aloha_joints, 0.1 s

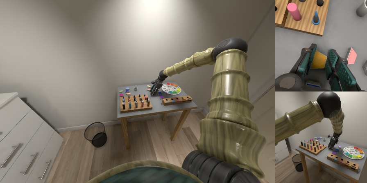R joints 131 50 10 88 -25 -43 97, 760 -524 36, 13 35 -93, 93 -36 -1, 34. Torso joints 606. Camera 128 -38 666, 71 -34 -62, -43 -90 0
[2.280, 0.875, 0.171, 1.537, -0.440, -0.756, 1.691, 0.30, 0.606]

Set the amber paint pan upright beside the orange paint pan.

[2.304, 0.893, 0.179, 1.521, -0.463, -0.814, 1.662, 0.21, 0.606]
